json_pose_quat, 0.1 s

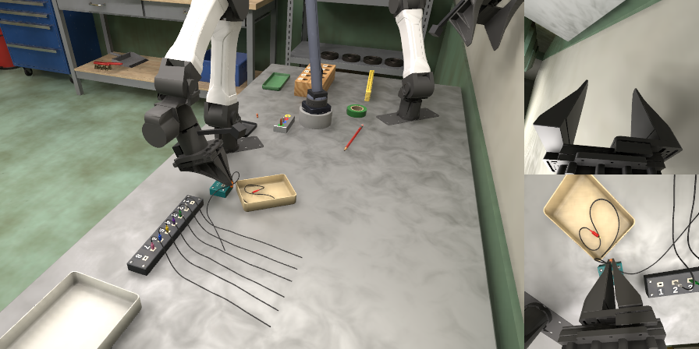R 274 -354 39, 27 29 -92, 76 -65 2, 4. L 298 244 297, 82 -18 -54, 10 98 -18, 75. Camera 980 -538 542, -78 29 -56, 34 94 1
{"right": {"position": [0.274, -0.354, 0.039], "rotation": [0.076, -0.888, -0.414, -0.188], "gripper": 0.004}, "left": {"position": [0.298, 0.244, 0.297], "rotation": [0.469, 0.002, 0.877, -0.103], "gripper": 0.075}}

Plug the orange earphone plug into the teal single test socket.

{"right": {"position": [0.272, -0.354, 0.037], "rotation": [0.076, -0.891, -0.411, -0.180], "gripper": 0.003}}
